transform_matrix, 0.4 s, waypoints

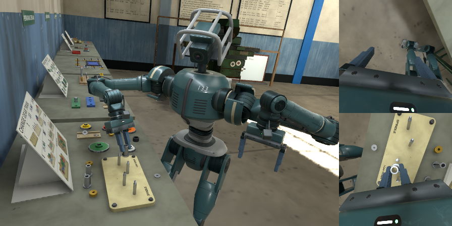R 404 -109 122, 4 41 -91, 99 -11 0, 21. L 272 372 208, -1 0 -100, 0 -100 0, 110. Base. Camera 1049 494 607, -79 -50 -34, -56 82 10
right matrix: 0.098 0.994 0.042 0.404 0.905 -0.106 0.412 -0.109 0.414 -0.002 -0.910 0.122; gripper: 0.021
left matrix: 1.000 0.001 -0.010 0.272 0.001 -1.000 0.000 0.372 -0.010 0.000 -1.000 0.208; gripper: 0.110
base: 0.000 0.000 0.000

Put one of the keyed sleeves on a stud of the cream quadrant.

right matrix: 0.096 0.994 0.046 0.407 0.900 -0.107 0.422 -0.100 0.425 0.001 -0.905 0.120; gripper: 0.008
left matrix: 1.000 0.001 -0.011 0.272 0.001 -1.000 -0.001 0.372 -0.011 0.001 -1.000 0.208
